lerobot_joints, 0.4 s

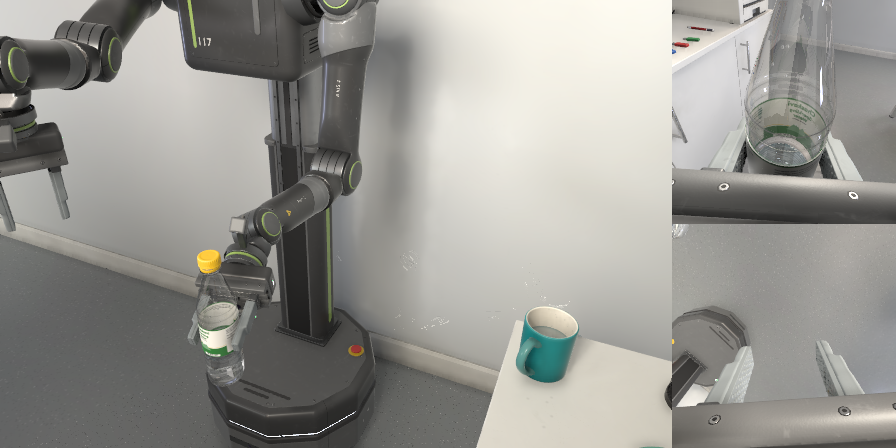R joints 77 -11 32 7 -104 151, 675 26 291, 1 0 -100, 83 -56 1, 58. L joints 7 0 90 -32 -29 33, 630 275 122, 92 23 -31, 24 -97 0, 56. Torso joints 820. Camera 1107 704 673, -77 -38 -51, -43 90 -1
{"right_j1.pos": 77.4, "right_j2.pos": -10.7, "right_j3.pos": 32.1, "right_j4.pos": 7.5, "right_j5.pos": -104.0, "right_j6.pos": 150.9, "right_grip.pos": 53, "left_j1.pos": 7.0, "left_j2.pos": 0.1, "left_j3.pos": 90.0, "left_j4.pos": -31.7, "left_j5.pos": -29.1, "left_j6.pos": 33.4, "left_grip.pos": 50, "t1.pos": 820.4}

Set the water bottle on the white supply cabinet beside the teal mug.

{"right_j1.pos": 77.3, "right_j2.pos": -10.7, "right_j3.pos": 32.1, "right_j4.pos": 7.5, "right_j5.pos": -104.0, "right_j6.pos": 150.9, "right_grip.pos": 53, "left_j1.pos": 6.5, "left_j2.pos": 6.8, "left_j3.pos": 90.5, "left_j4.pos": -45.9, "left_j5.pos": -41.4, "left_j6.pos": 56.3, "left_grip.pos": 46, "t1.pos": 820.5}
